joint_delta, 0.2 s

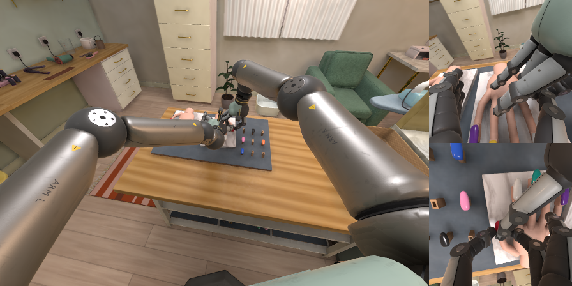R joints 97 10 -131 30 -65 45 46, 736 -228 887, 5 16 -99, 27 95 17, 12, tips 0 -17 145, 23 83 143, 0 13 146, -23 87 141. L joints 93 -8 -125 67 -21 -43 -143, 760 -157 909, 89 -26 -38, -37 -90 -24, 126, tips 0 76 144, 23 -74 147, 0 -74 147, -23 -74 147. Torso joints 686. Camera 132 -16 1415, 69 -14 -71, -19 -98 0

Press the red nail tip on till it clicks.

R493473449466512548510488t500506498i500501499m500494498r500505497 L479483475471498507483500t500499501 T499
